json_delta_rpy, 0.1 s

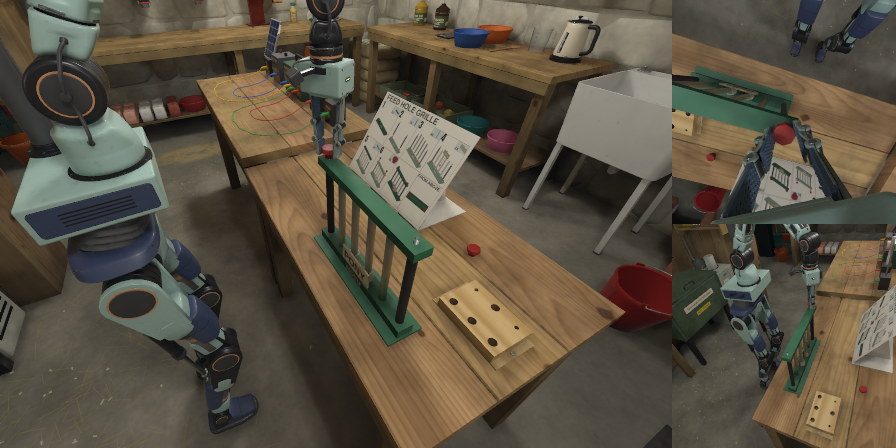R 458 -138 293, 0 0 -100, -48 88 0, 34. Base. Camera 143 -716 621, 38 66 -65, 86 -51 -1

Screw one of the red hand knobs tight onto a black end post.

{"arm": {"position": {"x": -0.3, "y": 0.1, "z": 0.9}, "rotation": {"roll": 0.2, "pitch": 0.3, "yaw": -11.7}, "grip": 0.00}}
